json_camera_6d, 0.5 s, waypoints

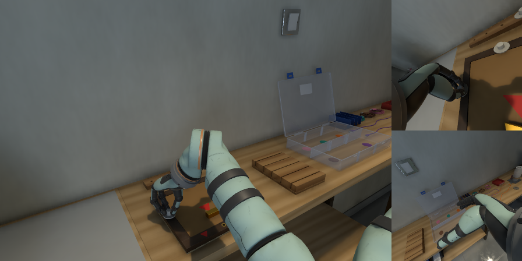R 657 -225 575, -79 54 31, 27 -15 95, 81, tips 13 -10 103, 18 89 104, 3 90 105. L -62 186 563, 3 93 37, 94 10 -34, 5, tips 12 -30 104, 20 -47 105, 5 -48 105. Base. Camera 413, -5 -93 -37
{"right": {"position": [0.657, -0.225, 0.575], "rotation": [-0.557, -0.830, 0.024, 0.272, -0.154, 0.950], "gripper": 0.081, "thumb": [0.013, -0.010, 0.103], "index": [0.018, 0.089, 0.104], "middle": [0.003, 0.090, 0.105]}, "left": {"position": [-0.062, 0.186, 0.563], "rotation": [0.350, -0.358, 0.865, 0.936, 0.102, -0.337], "gripper": 0.005, "thumb": [0.012, -0.030, 0.104], "index": [0.020, -0.047, 0.105], "middle": [0.005, -0.048, 0.105]}, "base": [0.000, 0.000, 0.000]}

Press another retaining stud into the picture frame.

{"right": {"position": [0.656, -0.225, 0.575], "rotation": [-0.556, -0.831, 0.024, 0.272, -0.154, 0.950], "gripper": 0.081, "thumb": [0.013, -0.010, 0.103], "index": [0.018, 0.089, 0.104], "middle": [0.003, 0.090, 0.105]}, "left": {"position": [-0.062, 0.192, 0.565], "rotation": [0.350, -0.359, 0.865, 0.936, 0.098, -0.338], "gripper": 0.000, "thumb": [0.013, -0.040, 0.101], "index": [0.019, -0.043, 0.104], "middle": [0.005, -0.043, 0.102]}, "base": [0.000, 0.000, 0.000]}
